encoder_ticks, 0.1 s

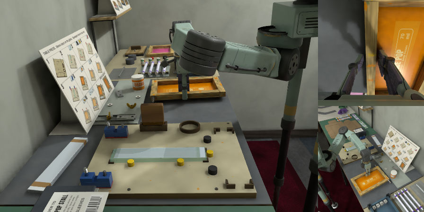R joints -48 105 78 135 71 87 -91, 528 -127 36, 0 0 -100, 5 -100 0, 40. Torso joints 586. Base. Camera 529 888 454, 9 -90 -42, -100 -7 -7
1505,3246,2938,3581,2853,3040,1014,40,586,0,0,2048

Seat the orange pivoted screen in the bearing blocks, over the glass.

1505,3245,2938,3580,2853,3041,1018,15,586,0,0,2048
